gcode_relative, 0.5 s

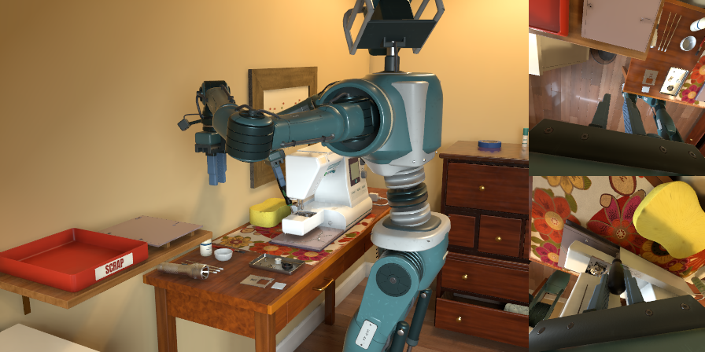R 515 -295 947, -29 -14 -95, 66 -74 -9, 25. L 357 328 1098, 0 0 -100, -1 -100 0, 23. Base. Camera -393 1389 1382, 49 -85 -21, -87 -50 -2

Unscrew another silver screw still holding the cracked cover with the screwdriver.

T1 G91 G1 X0.1 Y0.3 Z0.9 A0.0 B0.0 C0.0 S0.3
